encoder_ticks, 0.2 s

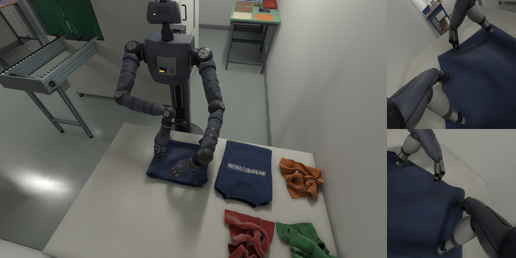R joints 66 0 -87 82 29 -92 92, 540 98 869, 0 0 -100, 98 -18 0, 96, tips 15 -13 123, 21 106 124, 4 106 126, -12 107 121, -28 102 104. L joints 61 25 -41 40 83 -82 -79, 658 238 860, 0 0 -100, -17 99 0, 96, tips 15 12 123, 21 -105 124, 4 -106 125, -12 -107 122, -28 -104 102. Torso joints 702. Base. Camera 1119 396 1767, -64 -15 -75, -22 98 -1
2804,2042,1060,2984,2379,1007,3095,96,15,-13,123,21,106,124,4,106,126,-12,107,121,-28,102,104,2744,2328,1577,2505,2993,1116,1150,96,15,12,123,21,-105,124,4,-106,125,-12,-107,122,-28,-104,102,702,0,0,2048

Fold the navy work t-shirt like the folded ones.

2795,2041,1054,2976,2370,1016,3098,96,15,-13,123,21,106,124,4,107,126,-12,107,121,-28,104,103,2742,2322,1578,2492,2991,1122,1139,96,15,13,123,21,-106,124,4,-107,125,-12,-107,122,-28,-104,103,702,0,0,2048
